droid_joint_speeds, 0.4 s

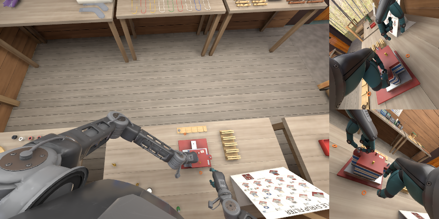R joints 29 77 -110 118 135 38 -68, 206 -303 157, 0 1 -100, 94 34 0, 29, tips 15 16 124, 15 77 126, 6 43 74, -10 40 66. L joints 33 11 -103 90 2 -46 51, 238 -144 138, 0 0 -100, -51 86 0, 8, tips 18 -30 107, 18 -62 108, 6 -45 64, -10 -42 58. Torso joints 738. Base. Camera 208 24 995, 30 15 -94, 44 -90 0

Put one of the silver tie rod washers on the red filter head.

[0.00, 0.00, 0.00, 0.00, 0.00, 0.00, 0.00, 0.70, 0.000, 0.000, 0.000, 0.000, 0.000, 0.000, 0.000, 0.000, 0.000, 0.000, 0.000, 0.000, -0.04, -0.02, 0.00, -0.09, -0.03, 0.06, 0.01, 1.00, 0.000, 0.000, 0.000, 0.000, 0.000, 0.000, 0.000, 0.000, 0.000, 0.000, 0.000, 0.000, 0.000, 0.000, 0.000, 0.000]
